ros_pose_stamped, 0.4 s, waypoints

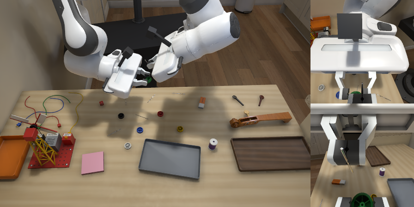R 698 -123 210, 42 90 -13, 91 -42 0, 25. L 696 -98 270, -34 -74 -57, -91 42 0, 1. Camera 1274 -221 738, -64 15 -75, 23 97 -1
right_pose: {position: {x: 0.6980, y: -0.1232, z: 0.2102}, orientation: {x: -0.636, y: -0.404, z: -0.555, w: 0.354}}
right_gripper: {position: 0.0249}
left_pose: {position: {x: 0.6962, y: -0.0984, z: 0.2697}, orientation: {x: 0.478, y: -0.748, z: 0.248, w: 0.389}}
left_gripper: {position: 0.0008}

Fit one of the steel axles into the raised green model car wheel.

right_pose: {position: {x: 0.6980, y: -0.1230, z: 0.2101}, orientation: {x: -0.636, y: -0.404, z: -0.555, w: 0.354}}
right_gripper: {position: 0.0000}
left_pose: {position: {x: 0.6952, y: -0.1110, z: 0.2612}, orientation: {x: 0.478, y: -0.747, z: 0.248, w: 0.389}}
left_gripper: {position: 0.0005}
